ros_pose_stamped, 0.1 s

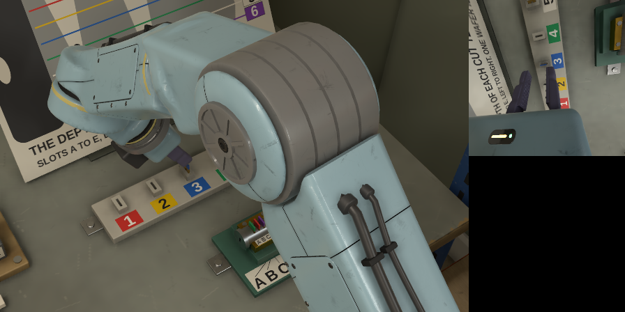R 637 -54 68, 1 -50 -87, -100 -1 0, 26. Camera 118 228 770, 52 -37 -77, -55 -83 3
pose: {position: {x: 0.6369, y: -0.0536, z: 0.0682}, orientation: {x: 0.685, y: -0.682, z: 0.183, w: 0.180}}
gripper: {position: 0.0259}

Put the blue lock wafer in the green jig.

pose: {position: {x: 0.6367, y: -0.0577, z: 0.0602}, orientation: {x: 0.685, y: -0.682, z: 0.183, w: 0.180}}
